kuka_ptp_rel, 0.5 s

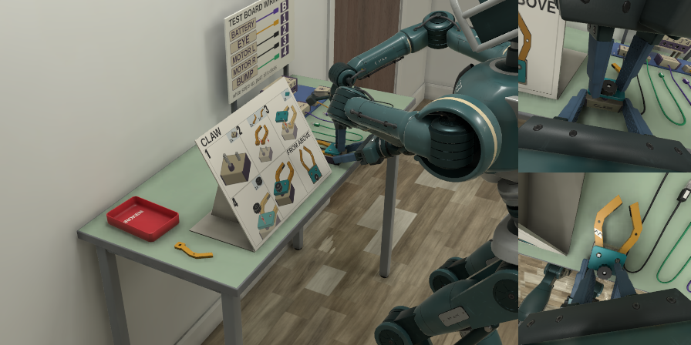R joints 99 13 -112 80 -77 71 20, 502 -35 55, 0 0 -100, 68 -74 0, 35. L joints 86 -10 -127 92 30 -97 -47, 493 -37 23, 89 21 -40, 22 -98 -1, 63. Torso joints 300. Base. Camera -498 1438 999, 57 -64 -50, -76 -65 -3

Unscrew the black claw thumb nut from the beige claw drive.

R: PTP_REL {A1 2.82, A2 -1.23, A3 -4.37, A4 -0.08, A5 4.21, A6 -3.12, A7 57.58}
L: PTP_REL {A1 0.05, A2 0.02, A3 0.04, A4 0.04, A5 0.03, A6 -0.01, A7 -0.03}
L: GRIP(53.3)
